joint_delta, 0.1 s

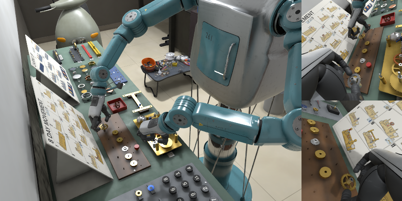R joints 69 25 -103 53 116 -26 -30, 560 -142 35, -11 12 -99, 76 65 0, 28, tips 16 17 106, 16 76 107, 6 43 74. L joints 41 40 -55 102 57 -56 8, 448 118 120, -11 -12 -99, -73 68 0, 14, tips 17 -26 107, 18 -65 108, 6 -45 63. Torso joints 433. Base. Camera 692 640 717, -34 -73 -59, -89 45 -4

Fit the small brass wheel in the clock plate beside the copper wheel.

R489494508487502501488499t500500500i500500500m500500500 L500500500500500500500486t500498498i501506497m500500500
